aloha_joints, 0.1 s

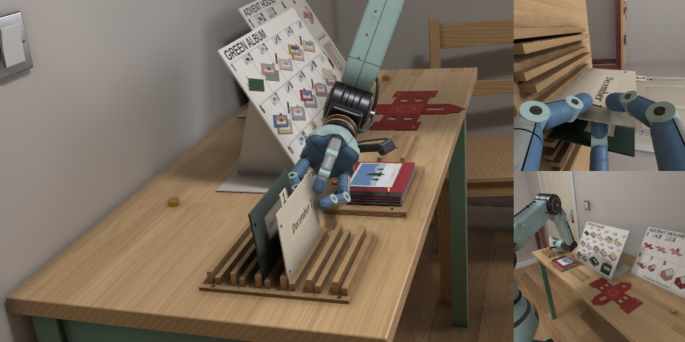R joints -30 53 93 108 61 -122, 418 513 80, -2 97 -25, 56 22 80, 15, tips 0 -17 146, 14 8 146, -12 7 146. Torso joints 243. Base. Camera 107 1459 503, 36 -86 -35, -93 -35 -11
[-0.517, 0.919, 1.630, 1.886, 1.070, -2.123, 0.11, 0.000, -0.017, 0.146, 0.014, 0.008, 0.146, -0.012, 0.007, 0.146, 0.243, 0.000, 0.000, 0.000]

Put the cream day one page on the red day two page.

[-0.518, 0.921, 1.625, 1.885, 1.068, -2.119, 0.11, 0.000, -0.014, 0.146, 0.012, 0.007, 0.146, -0.012, 0.007, 0.147, 0.243, 0.000, 0.000, 0.000]
